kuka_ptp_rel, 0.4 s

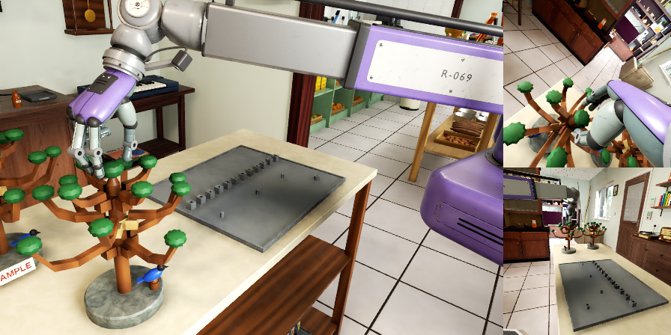R joints -51 96 200 30 -80 -64, 424 615 283, 3 -4 -100, -40 92 -5, 46, tips 15 17 122, 24 79 123, 6 78 123, -8 31 78, -18 32 70. Torso joints 706. Base. Camera -132 765 531, 72 -55 -42, -59 -81 5

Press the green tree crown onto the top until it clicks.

PTP_REL {A1 0.38, A2 4.00, A3 -42.2, A4 -0.17, A5 -3.65, A6 1.69}
GRIP(62.5)
SET_thumb({thumb_x -0.2, thumb_y -9.3, thumb_z -0.2})
SET_index({index_x 0.0, index_y 9.3, index_z 0.5})
SET_middle({middle_x 0.0, middle_y 9.9, middle_z 0.0})
